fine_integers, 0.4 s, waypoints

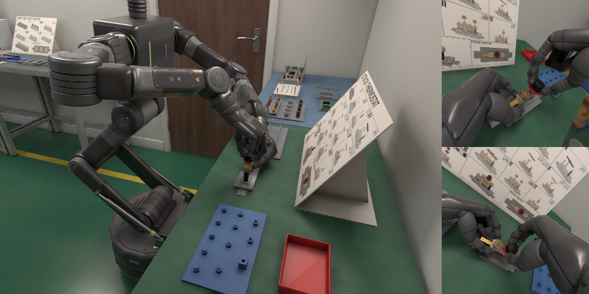R 509 -299 85, 0 0 -100, 100 -3 0, 17, tips 15 29 125, 25 61 126, 6 61 126, -9 41 60, -21 40 54. L 514 -265 33, -32 -82 -47, -93 36 0, 6, tips 15 -32 124, 16 -61 125, 7 -44 66, -10 -42 58, -22 -41 53. Base. Camera 628 -962 491, -25 83 -50, 95 30 1
50932,-29879,8519,22475,21893,-1,1714,1511,2914,12462,2451,6113,12603,593,6143,12575,-949,4092,5980,-2119,4004,5413,51351,-26524,3322,12121,-17699,7319,577,1540,-3169,12417,1611,-6075,12479,675,-4416,6564,-992,-4167,5841,-2164,-4090,5324,0,0,0

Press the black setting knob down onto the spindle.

50951,-29916,8382,22470,21890,11,1794,1507,2805,12462,2441,6211,12598,594,6242,12570,-955,4140,5911,-2086,4037,5349,51385,-26479,3272,12116,-17701,7304,0,1383,-3759,12260,1656,-5673,12372,670,-4414,6572,-997,-4157,5831,-2140,-4091,5334,-13,13,-1
